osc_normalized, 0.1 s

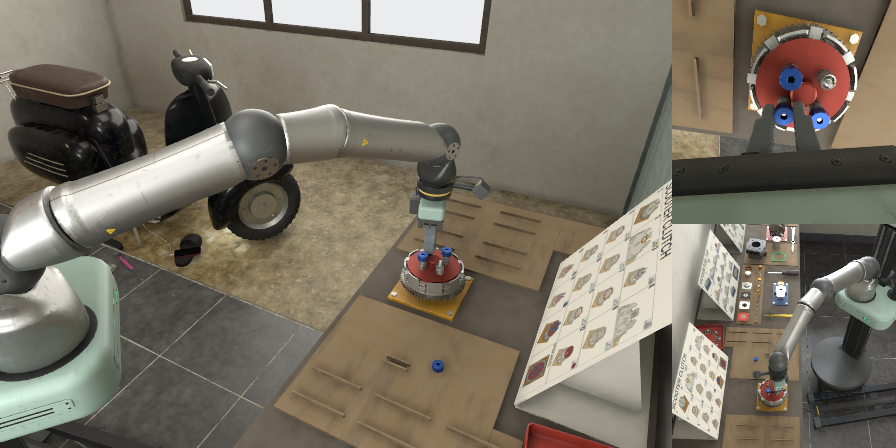R 750 40 883, 0 0 -100, -58 -82 0, 18. Base. Camera 289 -691 1506, 28 78 -56, 94 -35 -3

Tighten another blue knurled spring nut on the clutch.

[0.000, 0.000, 0.000, -0.002, -0.002, -0.350, 0.78, 0.000, 0.000, 0.000]
